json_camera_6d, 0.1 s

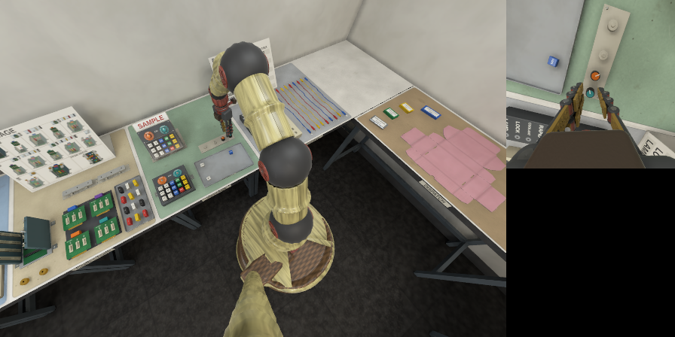R -154 -219 1021, 0 46 89, -76 -58 30, 31. Camera 885, 0 -45 -89
{"arm": {"position": [-0.154, -0.219, 1.021], "rotation": [-0.651, 0.673, -0.352, -0.759, -0.579, 0.297], "gripper": 0.031}}

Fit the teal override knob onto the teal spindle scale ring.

{"arm": {"position": [-0.141, -0.225, 1.039], "rotation": [-0.580, 0.725, -0.371, -0.815, -0.518, 0.261], "gripper": 0.031}}
